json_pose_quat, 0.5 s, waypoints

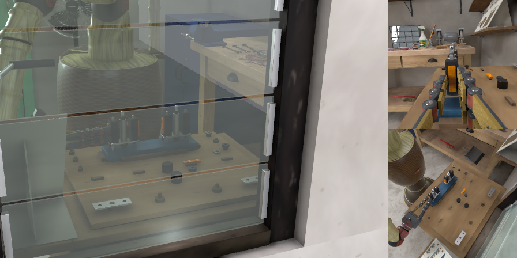R 469 -176 91, 3 100 2, 100 -3 0, 18. Base. Camera 1772 -565 596, -84 43 -34, 45 89 2
{"arm": {"position": [0.469, -0.176, 0.091], "rotation": [0.497, -0.502, -0.488, -0.513], "gripper": 0.018}, "base": [0.000, 0.000, 0.000]}

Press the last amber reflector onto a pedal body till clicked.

{"arm": {"position": [0.468, -0.187, 0.111], "gripper": 0.022}, "base": [0.000, 0.000, 0.001]}
